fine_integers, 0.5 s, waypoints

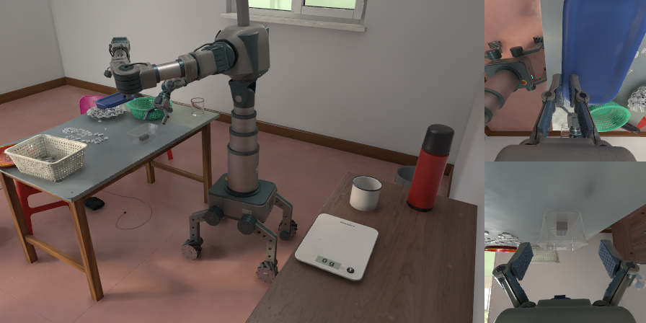R 486 50 709, 2 73 -69, -100 1 -2, 96. L 466 263 922, 1 -1 -100, 99 -14 1, 11. Base. Camera -619 1601 1480, 32 -82 -47, -93 -37 2
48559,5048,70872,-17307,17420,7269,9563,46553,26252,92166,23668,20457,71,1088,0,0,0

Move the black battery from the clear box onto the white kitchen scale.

48776,7940,74023,-24029,13942,4794,7966,46636,30700,95972,23693,20505,88,17,-7,6,-3
